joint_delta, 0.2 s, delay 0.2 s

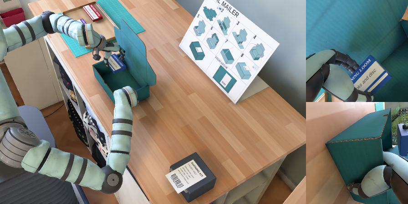R joints 50 44 -30 110 84 -80 -22, 544 -110 21, 54 -4 -84, 4 100 -2, 5, tips 11 31 104, 17 48 104, 3 49 104. L joints 84 37 -51 105 95 -127 118, 532 42 118, 0 0 -100, -100 -2 0, 51, tips 13 -8 105, 17 -71 105, 3 -72 105. Torso joints 221. Base. Camera 143 -912 1108, 33 54 -78, 86 -52 0

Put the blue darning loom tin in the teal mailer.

R495499502502494506493495t502515494i500493497m501495498 L447423448462365564490486t501480497i501513499m500507499 B500500500
